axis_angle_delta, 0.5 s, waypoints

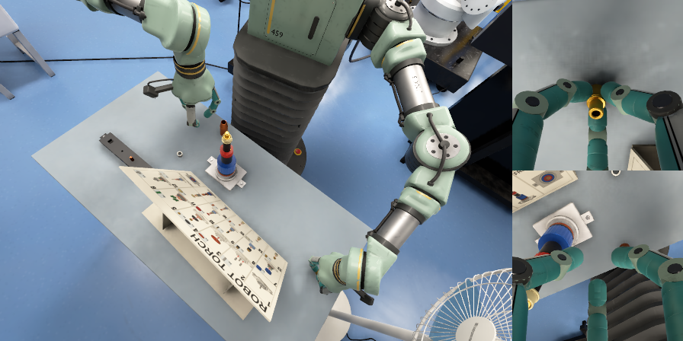R 422 -130 228, 0 0 -100, -96 -29 0, 29, tips 0 -23 146, 20 11 147, -19 11 147. L 620 349 20, 0 -1 -100, 98 18 0, 12, tips 0 12 146, 12 -7 146, -13 -8 146. Base. Camera 746 103 744, -43 -6 -90, -39 91 12

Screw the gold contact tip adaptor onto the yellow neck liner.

right position: -2.4 -10.4 -7.4; rotation: -0.03 0.00 -1.00 7.2; gripper: 2.9; thumb: 0.0 0.0 0.0; index: 0.0 0.0 0.0; middle: 0.0 0.0 0.0
left position: 0.0 0.1 0.0; gripper: 0.0; thumb: 0.0 -0.8 -0.4; index: -1.1 0.6 -0.6; middle: 1.1 0.6 -0.6
base: 0.0 0.0 0.0
